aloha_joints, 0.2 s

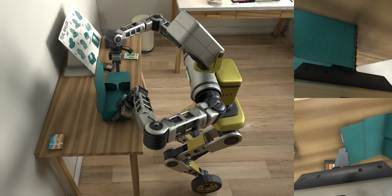R joints 98 56 -95 94 101 -86 38, 469 -266 27, 0 15 -99, 0 99 15, 0. L joints 104 34 -108 121 55 -75 96, 480 93 27, 63 -1 -77, 0 100 -1, 14. Torso joints 207. Base. Camera 356 860 985, -4 -68 -73, -100 6 0
[1.823, 0.587, -1.889, 2.105, 0.955, -1.302, 1.668, 0.12, 1.711, 0.980, -1.658, 1.644, 1.769, -1.502, 0.657, 0.00, 0.207, 0.000, 0.000, 0.000]

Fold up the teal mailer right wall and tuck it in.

[1.807, 0.586, -1.908, 2.108, 0.910, -1.299, 1.687, 0.12, 1.683, 1.015, -1.596, 1.616, 1.889, -1.461, 0.587, 0.00, 0.206, 0.000, 0.000, 0.000]
